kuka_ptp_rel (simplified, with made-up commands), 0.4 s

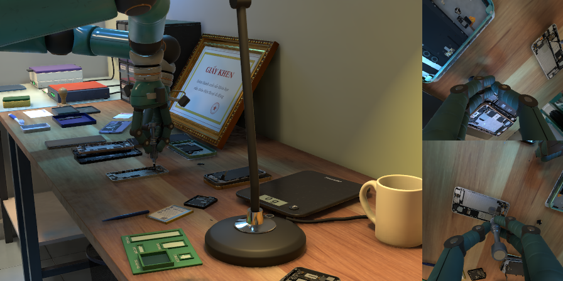R joints 125 51 -101 101 101 -68 52, 501 -80 67, 0 0 -100, 94 34 0, 4, tips 0 -10 145, 12 10 146, -12 12 146. L joints 104 39 -73 67 -78 90 -89, 549 66 34, -28 -12 -95, -70 -65 29, 0, tips 0 6 145, 12 -4 146, -12 -3 146. Torso joints 380. Base. Camera 71 -1256 391, 43 87 -25, 89 -45 -2

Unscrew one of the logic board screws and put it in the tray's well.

R: PTP_REL {A1 -0.29, A2 0.00, A3 -0.11, A4 0.07, A5 -0.31, A6 0.25, A7 0.08}
R: GRIP(0.0)
R: SET_thumb({thumb_x 0.0, thumb_y 1.8, thumb_z -0.9})
R: SET_index({index_x 0.0, index_y -1.7, index_z -0.7})
R: SET_middle({middle_x 0.0, middle_y -1.7, middle_z -0.8})
L: PTP_REL {A1 0.01, A2 -0.03, A3 0.00, A4 -0.07, A5 0.00, A6 0.01, A7 -0.03}
